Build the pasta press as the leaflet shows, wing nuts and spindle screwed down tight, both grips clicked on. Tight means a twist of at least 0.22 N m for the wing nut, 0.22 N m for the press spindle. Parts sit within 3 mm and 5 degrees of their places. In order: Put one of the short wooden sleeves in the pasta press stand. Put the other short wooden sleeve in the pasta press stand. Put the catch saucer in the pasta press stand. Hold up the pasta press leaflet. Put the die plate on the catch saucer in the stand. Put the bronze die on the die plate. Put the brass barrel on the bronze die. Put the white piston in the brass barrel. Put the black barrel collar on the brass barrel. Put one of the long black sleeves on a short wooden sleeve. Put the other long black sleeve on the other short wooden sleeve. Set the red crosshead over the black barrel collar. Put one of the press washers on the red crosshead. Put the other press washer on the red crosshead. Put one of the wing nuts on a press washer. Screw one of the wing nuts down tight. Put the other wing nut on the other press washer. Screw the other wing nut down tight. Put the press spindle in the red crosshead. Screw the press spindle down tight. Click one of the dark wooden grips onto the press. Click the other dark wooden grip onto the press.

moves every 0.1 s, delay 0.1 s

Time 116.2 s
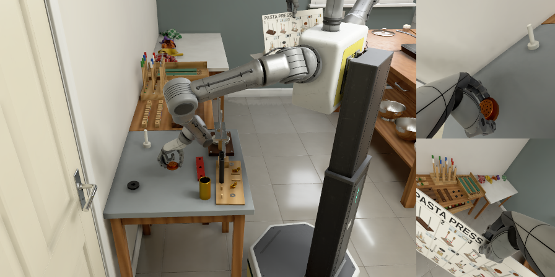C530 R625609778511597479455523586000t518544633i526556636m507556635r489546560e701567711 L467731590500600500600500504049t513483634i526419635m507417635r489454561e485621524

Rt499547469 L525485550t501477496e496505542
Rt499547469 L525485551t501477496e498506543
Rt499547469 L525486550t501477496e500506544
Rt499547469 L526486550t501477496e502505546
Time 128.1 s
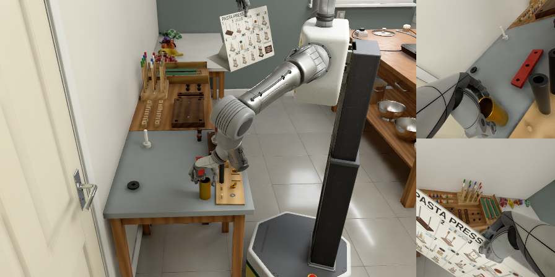C530 R557609786517597484428523566000t517544633i525556636m507556635r489546560e651568749 L504729552500600500595500470054t513484634i526414635m506414636r489457571e526617481

Rt499547469 Lt501496500i500505500m500505500
Rt499547469 Li500505500m500505500
Rt499547469 Lt501497500i500505500m500505500
Rt499547469 Lt501497500i500505500m500501499
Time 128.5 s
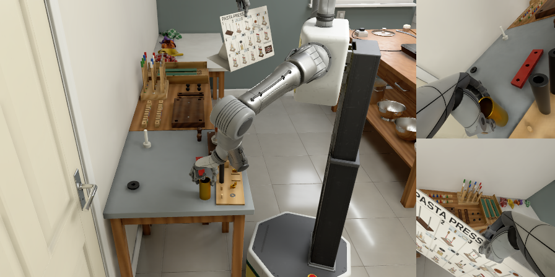C530 R557609786517597484428523566000t517544633i525556636m507556635r489546560e651568749 L504729552500600500595500470045t514480634i526420635m506419636r489457571e526617481

Rt499547469 L501500499i500502500m500503499
Rt499547469 Lt501488498i499505499m500506498r500500498
Rt499547469 Lt501480496i499508498m500510497r500500497
Rt499547469 Lt501479496i499510498m500511497r500500497
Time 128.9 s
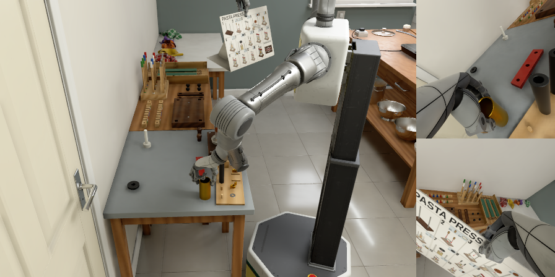C530 R557609786517597484428523566000t517544633i525556636m507556635r489546560e651568749 L503729552500600500595500470042t514479634i526421636m506420635r489457570e526617481

Rt499547469 L500497500t502479496i499511498m500512497r500500497
Rt499547469 L500491502t501479495r500500497
Rt499547469 L500485508t501479495r500500497
Rt499547469 L500481517t501479495r500500497
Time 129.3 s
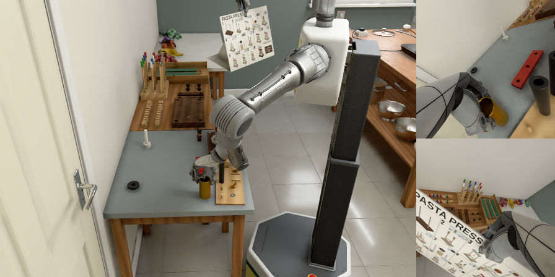C530 R557609785517597484428523566000t517544633i525556636m507556635r489546560e651568749 L503727552500600500595500470041t514478634i526422635m507420635r489457566e526617481

Rt499547469 L500477529500502501500t501479495r500499497e485495515
Rt499547469 L500473540500503500500t501479495r500499497e479496523
Rt499547470i491468480 L500470547500503500500t501479495e475496529
Rt499547470 L499470549500503500500t501479495r500499498e474496532
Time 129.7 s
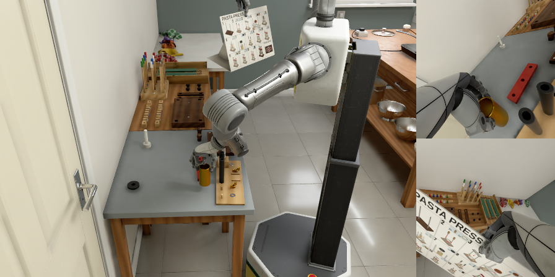C530 R557609785517597484428523566000t517544633i525556636m507556635r489546560e651568749 L503718566500600500595500467041t514478634i526422635m507420635r489456562e521615486

Rt499547469 L499470549500504500500t501479495e474494535
Rt499547469 L500470549500504500500t501479495r500499499e475494537
Rt499547469 L500470548500503500500t501479495r500498499e476493538
Rt499547470 L500471545501503500500t501479495e479492539
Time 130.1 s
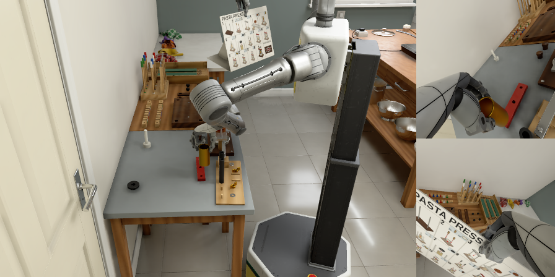C530 R557609786517597484428523566000t517544633i526556636m507556635r489546560e651567749 L502706586500600499593500463041t514478634i526422635m507420635r489455561e510613499

Rt499547470 L500475538t501479495e483491534
Rt499547470 L500481529500502501500t501479495e487493528
Rt499547469 L501488516t501479495e492495518
Rt499547469 L501493506t501479495e496496509
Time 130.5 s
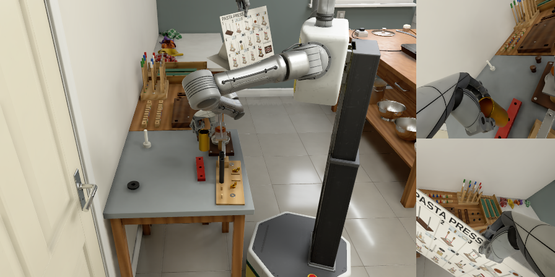C530 R557609786517597484428523566000t517544633i526556636m507556635r489546560e651567748 L502698601500600499592500460041t514478634i526422635m507420635r489453560e503610513

Rt499547469 L501497500501500500500t501479495
Rt499547470 Lt501479495
Rt499547470 Lt501479495
Rt499547469 Lt501479495 B499501496
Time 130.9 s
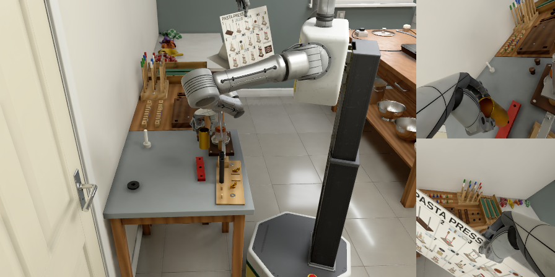C530 R557609785517597484428523566000t517544633i526556636m507556635r489546560e651567748 L502697602500600500592500460041t514478634i526422635m507420635r489453560e502609515

Rt499547469 Lt501479495 B497506484
Rt499547469 L501498498t501479495 B494512466
Rt499547469 Lt501479495 B491518449
Rt499547469 Lt501479495 B488522438
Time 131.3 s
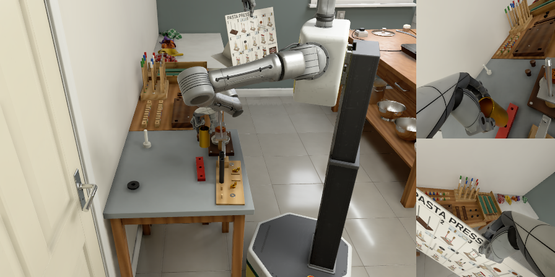C530 R569610787516597483433523570000t517544633i526556636m507556635r489546560e658567745 L502698608500600500589500454041t514478634i526422635m507420635r489453560e499609518

Rt499547469 Lt501479495 B487525432
Rt499547469 Lt501479495 B487525431
Rt499547469 Lt501479495 B489522436
Rt499547469 Lt501479495 B491518447
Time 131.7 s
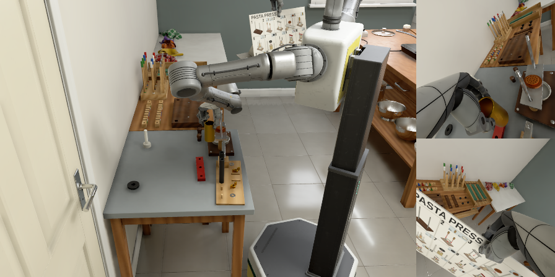C530 R609609783512597481447523582000t517544633i526556636m507556635r489546560e687567726 L509697620500600500578500438041t514478634i526422635m507420635r489453560e488609533

Rt499547469 Lt501479495 B493513462
Rt499547469 Lt501479495 B496507480
Rt499547469 L500498499t501479495
Rt499547469 Lt501479495
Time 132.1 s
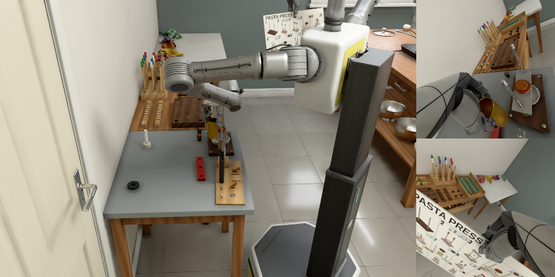C530 R627609779510597479455523586000t517544633i526556636m507556635r489546560e702568713 L512697626500600500572500431041t514478634i526422635m507420635r489453560e482609544

Rt499547469 Lt501479495
Rt499547469 Lt501479495
Rt499547469 Lt501479495
Rt499547469 Lt501479495
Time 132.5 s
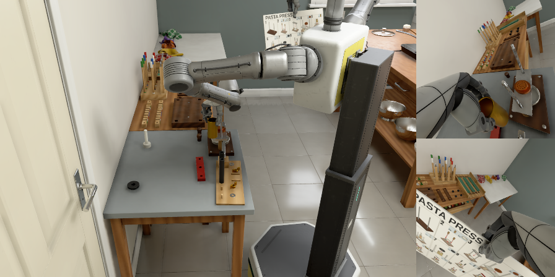C530 R626609780511597479455523586000t517544633i526556636m507556635r489546560e702567712 L512697627500600500572500431041t514478634i526422635m507420635r489453560e482609544

Rt499547469 Lt501479495
Rt499547469 Lt501479495
Rt499547469 Lt501479495
Rt499547469 Lt501479495
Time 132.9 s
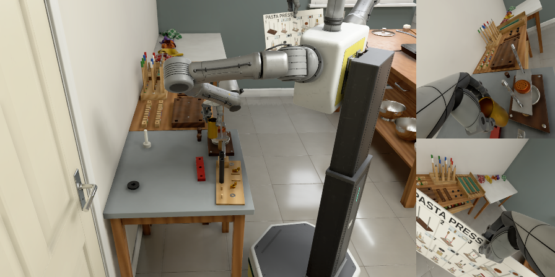C530 R627609780511597479455523586000t517544633i526556636m507556635r489546560e702567712 L512697626500600500572500431041t514478634i526422635m507420635r489453560e482609544

Rt499547469 L499498501t501479495i498511498
Rt499547469 L496498510t501479495
Rt499547469 L491497521500501500500t501479495m500511497
Rt499547469 L486497533500502500500t501478495e500494525
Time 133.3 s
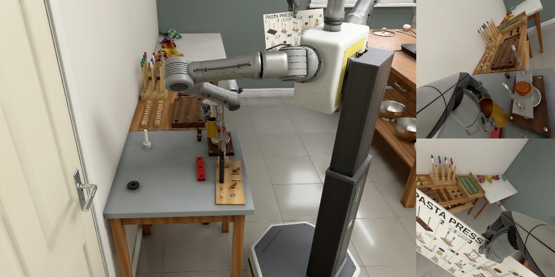C530 R627609779511597479455523586000t517544633i526556636m507556635r489546560e702567712 L510697629500600500572500431041t514478634i526422636m507420635r489453560e482609545

Rt499547469 L483497542t501478495e501493532
Rt499547469 L484497547501502500500t501478495e503495537
Rt499547469 L491496545501503500500t501479495e504496536
Rt499547469 L510496537t501479495e506503536
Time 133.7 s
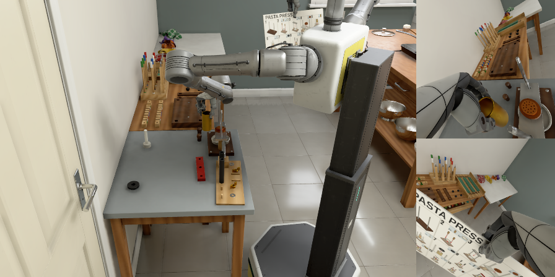C530 R626609780511597479455523586000t517544633i526556636m507556635r489546560e702567712 L504697647500600499570499429041t514478634i526422636m507420636r489453560e482607557

Rt499547469 L530496527501502501500t501479495e508507537
Rt499547469 L542497514501502501500t501479495e508509531
Rt499547469 L542499504500502500500t501479495e508511525
Rt499547469 L530505499t501479495e506512516
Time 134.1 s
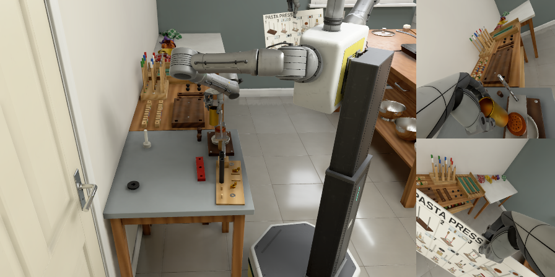C530 R627609780511597479455523586000t517544633i526556636m507556635r489546560e702567712 L516697657500600500568500427041t514478634i526422636m507420636r489453560e485608571

Rt499547469 L515509498t501479495e505511511
Rt499547469 L505506498t501478495e503508505
Rt499547469 Lt501478495e501502502
Rt499547469 Lt501479495
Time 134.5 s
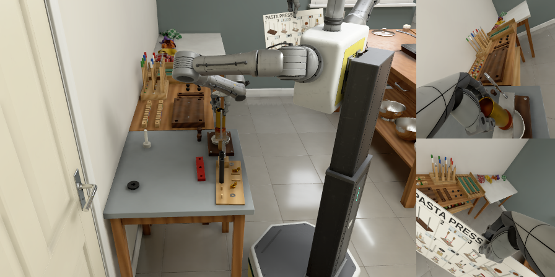C530 R626609780511597479455523586000t517544633i526556636m507556635r489546560e702567712 L522700658500600499568499426041t514478634i526422636m507420636r489453560e487613575

Rt499547469 Lt501479495
Rt499547469 Lt501479495
Rt499547469 Lt501478495
Rt499547469 L500500499501500500500t501478495
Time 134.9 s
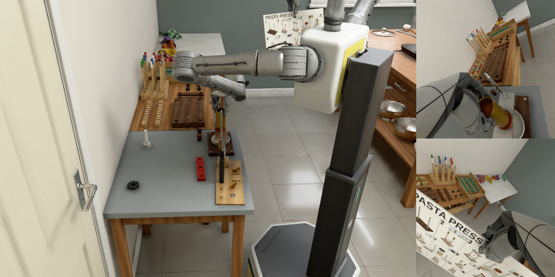C530 R627609780511597479455523586000t517544633i526556636m507556635r489546560e702567712 L522700658500600499568499426041t514478634i526422636m507420636r489453560e487613575

Rt499547469 L500502499t501479495
Rt499547469 L501504498t501479495
Rt499547469 L501505498501500501500t501479495
Rt499547469 L501506498t501478495
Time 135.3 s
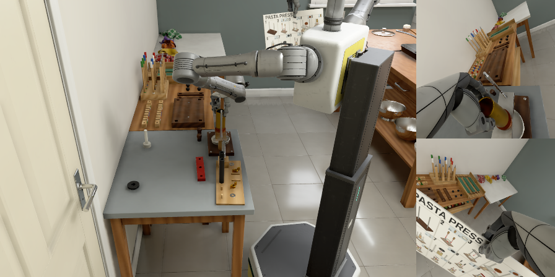C530 R626609780511597479455523586000t517544633i526556636m507556635r489546560e702567712 L522702658500600500568500426041t514478634i526422636m507420636r489453560e487614575

Rt499547469 L500506498t501478495
Rt499547469 L500503498t501479495
Rt499547469 L500500498t501479495
Rt499547469 Lt501479495
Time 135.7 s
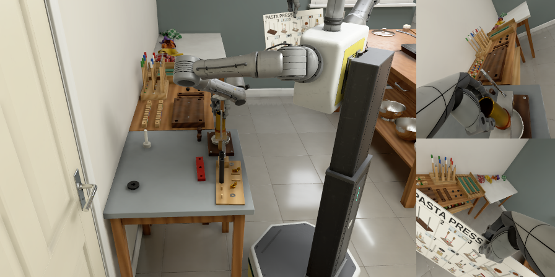C530 R626609780511597479455523586000t517544633i526556636m507556635r489546560e702567712 L522704658499600501568501426041t514478634i526422636m507420636r489453560e487617575

Rt499547469 Lt501478495
Rt499547469 L500499498t501481496i498510498m500510498
Rt499547469 Lt500491499i499504499m500504499
Rt499547469 Lt500501500i501500500m500500499
Rt499547469 Li500499500m500499500
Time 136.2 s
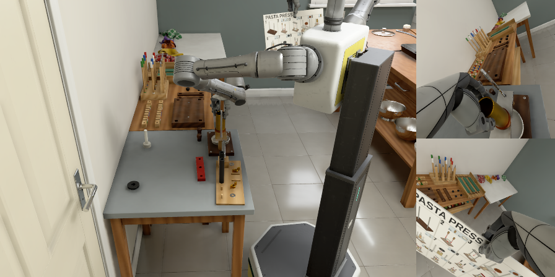C530 R627609780511597479455523586000t517544633i526556636m507556635r489546560e702567712 L522704658499600501568501426042t514479634i526421636m507420636r489453560e487617575

Rt499547469 Lt500501500
Rt499547469 Li499499500m500499500
Rt499547469 Lt500502500i500498500m500499500
Rt499547469 Lt499505500i500494500m500495500r500501502
Rt499547469 Lt499507500i500490500m500493500r500502505
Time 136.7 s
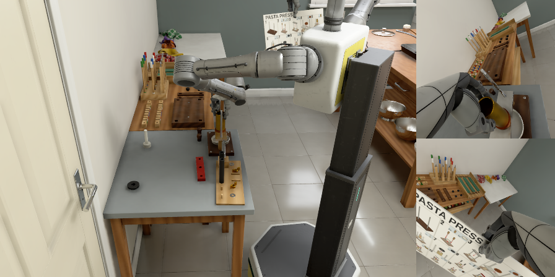C530 R627609780511597479455523586000t517544633i526556636m507556635r489546560e702567712 L522704658499600501568501426047t513481634i526419636m507417636r489453560e487617575

Rt499547469 Li500493500r500501506
Rt499547469 Lr500501506
Rt499547469 Lt500501500r500501505
Rt499547469 Li500501500r500502504
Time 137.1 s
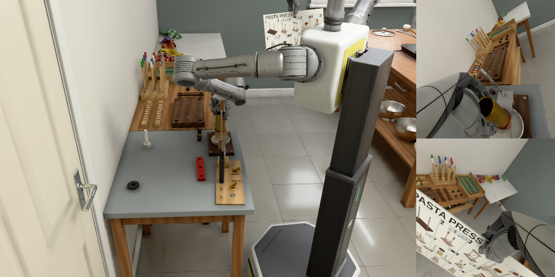C530 R627609780511597479455523586000t517544633i526556636m507556635r489546560e702567712 L522704657499600501568501426060t512487634i526411636m507411636r489455567e487617575

Rt499547469 Lr500501503
Rt499547469
Rt499547469 Lr500500501
Rt499547469
Rt499547469
Rt499547469 L500493499
Rt499547469 L499485499e498485502
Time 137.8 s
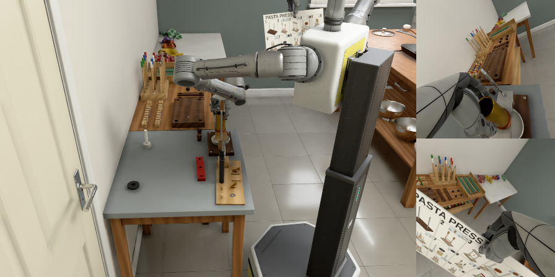C530 R627609780511597479455523586000t517544633i526556636m507556635r489546560e702567712 L522704658499600501568501426060t512487634i526412636m507411636r489456571e487617575

Rt499547469 L489478498500499500500
Rt499547469 L476476497500498500500
Rt499547469 L461478496500496499500
Rt499547469 L451480497500494499500e493477480
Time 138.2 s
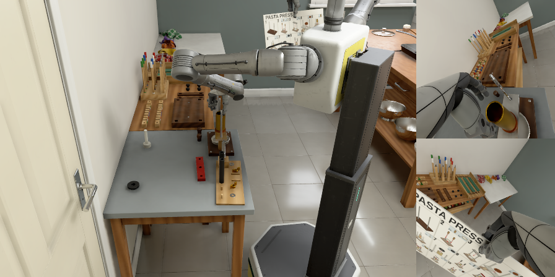C530 R627609780511597479455523586000t517544633i526556636m507556635r489546560e702567712 L517697657499600501569501427060t512487634i526412636m507411636r489456571e486610573

Rt499547469 L444485496500492500500e495481483
Rt499547469e499507504 L443488496500491500500e496484485
Rt499547469 L443492496500491500500e497489488
Rt499547469 L443495497500491501500e498495492
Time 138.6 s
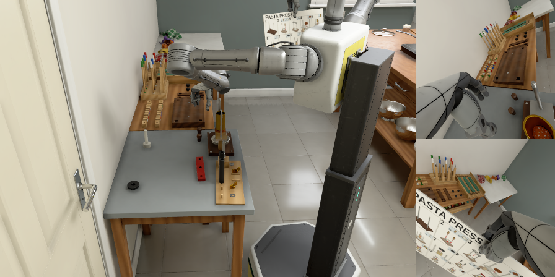C530 R626609779511597479455523586000t517544633i526556636m507556635r489546560e702566712 L495691656500600500576500435060t512487634i526412636m507411636r489456571e483601564

Rt499547469 L442497497501491501500e498498494
Rt499547469i490467479 L442499496501490501500e499499498
Rt499547469 L442501495500490500500e500500502
Rt499547469 L443504496500490500500e501504507
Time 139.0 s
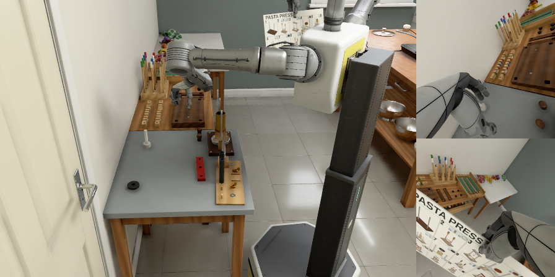C530 R627609780511597479455523586000t517544633i526556636m507556635r489546560e702567712 L471690655500600500584500446060t512487634i526412636m507411636r489456571e483599561

Rt499547469 L445511496500490501500
Rt499547469 L447518496500490501500
Rt499547469 L451527496501491501500
Rt499547469 L454533497501491501500
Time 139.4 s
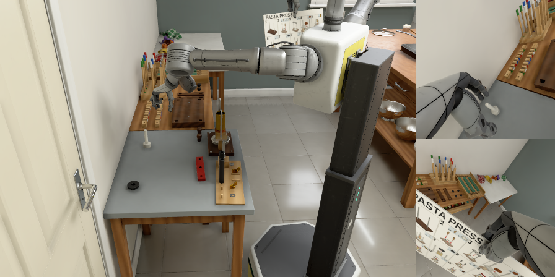C530 R627609780511597479455523586000t517544633i526556636m507556635r489546560e702567712 L448694654501600499591499458060t512487634i526412636m507411636r489456571e483603564

Rt499547469 L458537496500492501500e510535524
Rt499547469 L462537497500494502500e512536530
Rt499547469 L473533498500496502500
Rt499547469 L486528498
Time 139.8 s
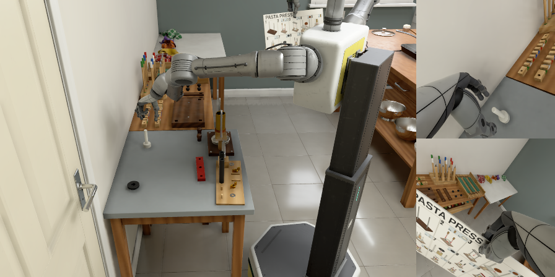C530 R626609780511597479455523586000t517544633i526556636m507556635r489546560e702567712 L429708653501600500595499468060t512487634i526412636m507411636r489456571e486615572

Rt499547469 L496517498
Rt499547469 L500508498501500501500
Rt499547469
Rt499547469
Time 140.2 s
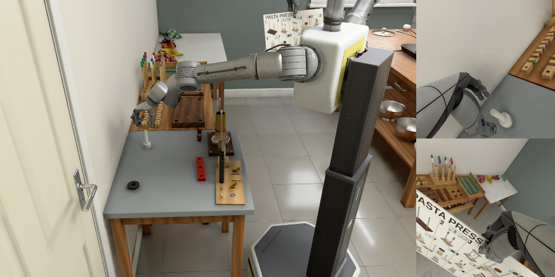C530 R626609780511597479455523586000t517544633i526556636m507556635r489546560e702567712 L425716653500600500595500470060t512487634i526412636m507411636r489456571e489623576

Rt499547469
Rt499547469
Rt499547469
Rt499547469 L502499498
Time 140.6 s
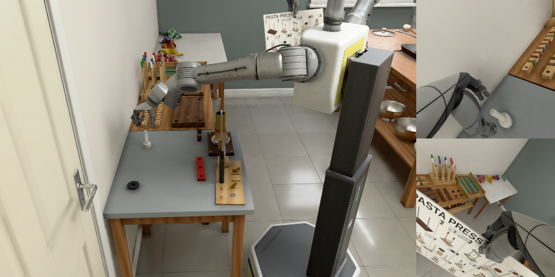C530 R626609780511597479455523586000t517544633i526556636m507556635r489546560e702567712 L425717653500600500595500470060t512487634i526412636m507411636r489456571e489623576

Rt499547469
Rt499547469
Rt499547469
Rt499547469m497478485
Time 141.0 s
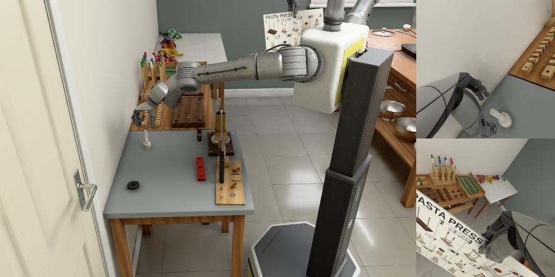C530 R626609780511597479455523586000t517544633i526556636m507556635r489546560e702567712 L426717653500600500595500470060t512487634i526412636m507411636r489456571e489623576

Rt499547469 L500502498t500498500i500503500m500503500
Rt499547469 L499510497t501494500i500506500m500507500
Rt499547469m497479486 L499517497t501491500i500509500m500510500
Rt499547470 L500517498t502489500i500510500m500511500
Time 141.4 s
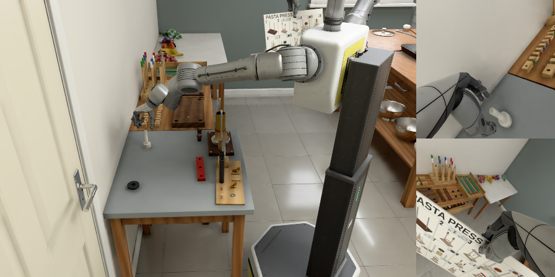C530 R627609780511597479455523586000t517544633i526556636m508556635r489546560e702567712 L425720653500600500595500470053t513484634i526416636m507415636r489456571e490625576

Rt499547469 L501513498t502490500i500506499m500506499
Rt499547470m497478486 L502506498t501497500i500506500m500506500
Rt499547469 Lt500497500m500503500
Rt499547470 L501499498i499502500m500502500
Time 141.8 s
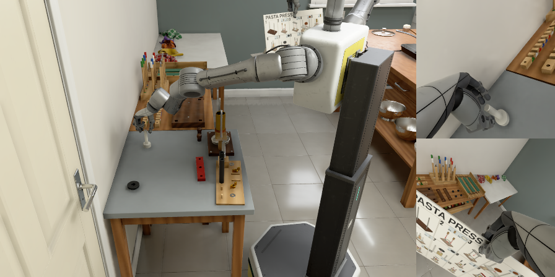C530 R626609780511597479455523586000t517544633i526556636m507556635r489546560e702567712 L425724653500600500595500470034t514475634i526425636m507425636r489456571e492630578

Rt499547469 Lt500501500
Rt499547469 Lt500499500
Rt499547469 Lt500498500i500503500m500503500
Rt499547469 Lt501495500i500505500m500505500
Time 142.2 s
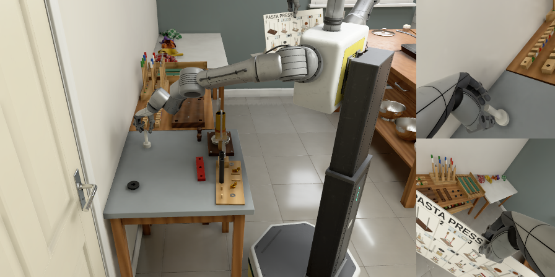C530 R626609780511597479455523586000t517544633i526556636m507556635r489546560e702567712 L425724653500600500595500470032t515474634i525426635m507426635r489456571e492630578

Rt499547469 Lt501495500m500505500
Rt499547469 Lt501495500i500505500m500505500
Rt499547470 Lt501496500i500505500m500505500
Rt499547469 Lt501496500i500505500m500505500
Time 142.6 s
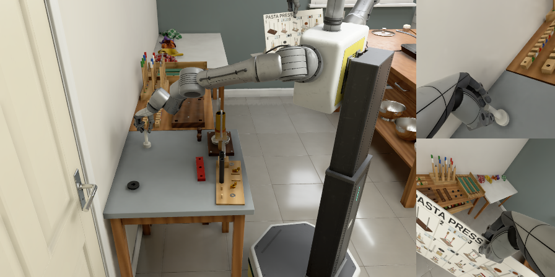C530 R626609780511597479455523586000t517544633i526556636m507556635r489546560e702567712 L425724653500600500595500470020t515468634i525432635m507432635r489456571e492630578

Rt499547469 Lt501496500i500505500m500505500
Rt499547469 Lt501496500i500505500m500505500
Rt499547470 Lt501496500i500505500m500505500
Rt499547470 Lt500501500m500503500
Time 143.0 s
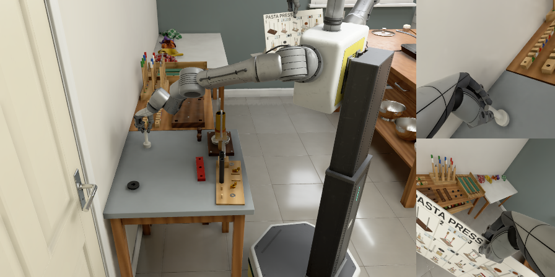C530 R626609780511597479455523586000t517544633i526556636m507556635r489546560e702567712 L425724653500600500595500470011t516464634i525437636m507438636r489456571e492630578

Rt499547470 Lt500494498i500502499m500502498
Rt499547469 Lt501487496i499505498m500504497r500500497
Rt499547469 Lt502481494i499506497m500507496
Rt499547470 Lt502483495i498508497r500500497
